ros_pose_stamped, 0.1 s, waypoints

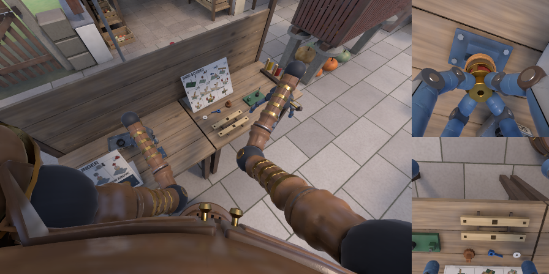R 718 -269 331, 0 0 -100, 0 100 0, 195, tips 0 -110 179, 109 0 179, 0 109 179, -109 0 179. L 476 432 161, -1 1 -100, -96 -29 1, 23, tips 0 21 178, 21 -2 178, -2 -21 178, -22 2 178. Base. Camera 103 11 1057, 48 8 -87, 16 -99 0
right_pose: {position: {x: 0.7178, y: -0.2686, z: 0.3310}, orientation: {x: 0.001, y: -1.000, z: 0.001, w: 0.001}}
right_gripper: {position: 0.1954}
right_thumb: {thumb_x: 0.0000, thumb_y: -0.1096, thumb_z: 0.1789}
right_index: {index_x: 0.1094, index_y: 0.0000, index_z: 0.1790}
right_middle: {middle_x: 0.0000, middle_y: 0.1094, middle_z: 0.1790}
right_ring: {ring_x: -0.1094, ring_y: 0.0000, ring_z: 0.1790}
left_pose: {position: {x: 0.4760, y: 0.4316, z: 0.1609}, orientation: {x: -0.804, y: 0.595, z: 0.006, w: 0.001}}
left_gripper: {position: 0.0227}
left_thumb: {thumb_x: 0.0000, thumb_y: 0.0211, thumb_z: 0.1778}
left_index: {index_x: 0.0208, index_y: -0.0016, index_z: 0.1776}
left_middle: {middle_x: -0.0020, middle_y: -0.0212, middle_z: 0.1783}
left_ring: {ring_x: -0.0217, ring_y: 0.0017, ring_z: 0.1777}
base: {forward: 0.0000, left: 0.0000, turn_left: 0.000}

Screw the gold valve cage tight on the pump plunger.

right_pose: {position: {x: 0.7178, y: -0.2682, z: 0.3310}, orientation: {x: 0.001, y: -1.000, z: 0.001, w: 0.000}}
left_pose: {position: {x: 0.4759, y: 0.4317, z: 0.1624}, orientation: {x: -0.727, y: 0.686, z: 0.002, w: -0.001}}
left_gripper: {position: 0.0083}
left_thumb: {thumb_x: 0.0000, thumb_y: -0.0043, thumb_z: 0.1611}
left_index: {index_x: -0.0150, index_y: 0.0012, index_z: 0.1528}
left_middle: {middle_x: 0.0022, middle_y: 0.0158, middle_z: 0.1518}
left_ring: {ring_x: 0.0143, ring_y: -0.0017, ring_z: 0.1527}
base: {forward: 0.0001, left: 0.0001, turn_left: 0.000}
